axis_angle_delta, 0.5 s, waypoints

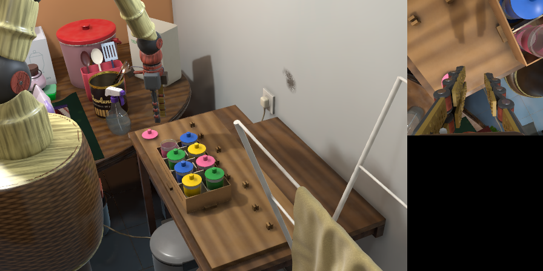R 433 410 151, 0 -1 -100, -33 -94 1, 29. Base. Camera 253 -1131 1085, 18 81 -56, 97 -25 -5

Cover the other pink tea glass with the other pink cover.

position: -3.3 7.2 -5.0; rotation: 0.99 0.14 -0.05 0.6
base: 0.0 0.0 0.0
